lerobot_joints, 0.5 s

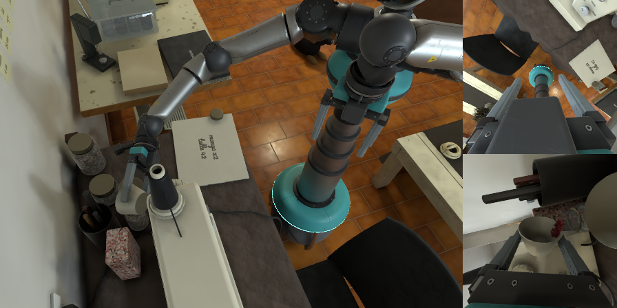R joints 47 57 -59 47 0 36 -5, 608 -411 149, 92 37 -16, -25 20 -95, 71. L joints 128 10 -102 73 127 -98 61, 400 -17 395, 0 0 -100, 0 -100 0, 80. Torso joints 275. Camera 844 -44 895, -53 -24 -82, -44 90 2
{"right_j1.pos": 47.1, "right_j2.pos": 56.7, "right_j3.pos": -59.4, "right_j4.pos": 47.0, "right_j5.pos": -0.1, "right_j6.pos": 36.0, "right_j7.pos": -5.0, "right_grip.pos": 89, "left_j1.pos": 128.2, "left_j2.pos": 10.2, "left_j3.pos": -101.8, "left_j4.pos": 72.6, "left_j5.pos": 127.1, "left_j6.pos": -97.5, "left_j7.pos": 61.0, "left_grip.pos": 100, "t1.pos": 274.6}

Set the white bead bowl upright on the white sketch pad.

{"right_j1.pos": 46.1, "right_j2.pos": 55.2, "right_j3.pos": -57.7, "right_j4.pos": 44.1, "right_j5.pos": 3.5, "right_j6.pos": 38.0, "right_j7.pos": -1.1, "right_grip.pos": 74, "left_j1.pos": 128.2, "left_j2.pos": 10.2, "left_j3.pos": -101.8, "left_j4.pos": 72.7, "left_j5.pos": 127.1, "left_j6.pos": -97.5, "left_j7.pos": 61.0, "left_grip.pos": 100, "t1.pos": 274.6}
